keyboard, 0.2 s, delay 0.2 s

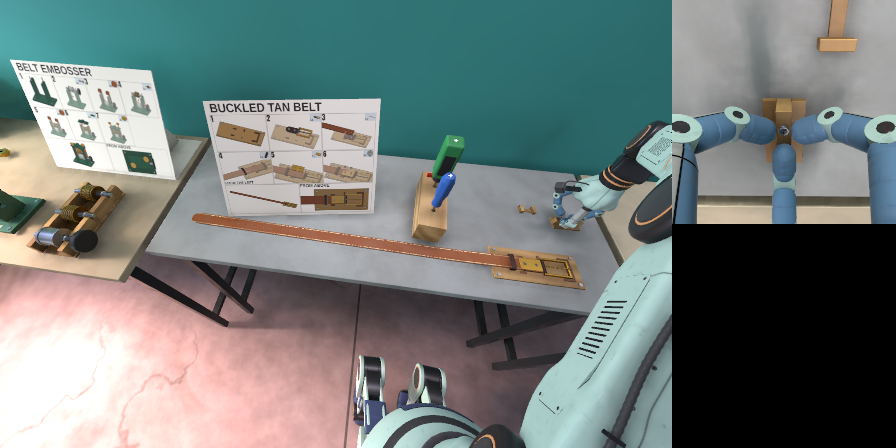R 634 581 391, 1 100 -1, 62 1 78, 14, tips 0 -15 132, 13 8 133, -13 8 133. Base. Head 9 57. Camera 607, 0 84 54, 100 0 0

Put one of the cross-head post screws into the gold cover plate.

-
